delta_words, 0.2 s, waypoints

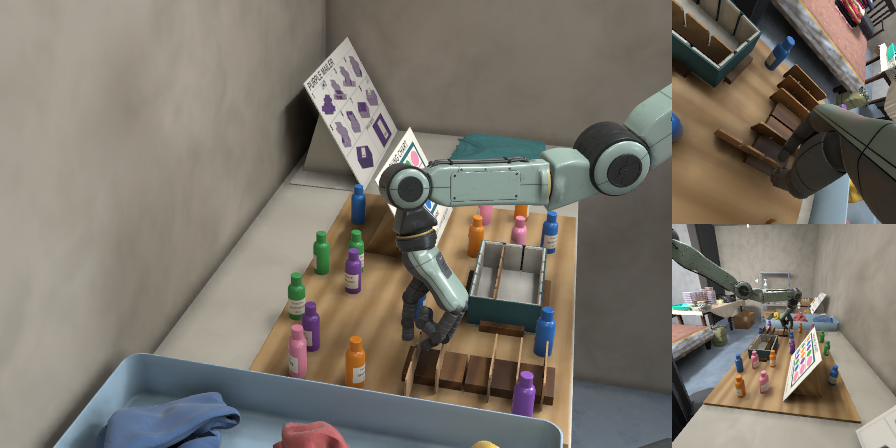R 140 829 1185, -36 93 -6, 87 31 -38, 4, tips 20 40 148, 21 73 150, 8 53 89, -13 48 79. Base. Camera 908, 0 46 89, 100 0 0

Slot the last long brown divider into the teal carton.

R down 12 tipaway 0 close 2t499502500i500498500m500500500r500501500 B500500500
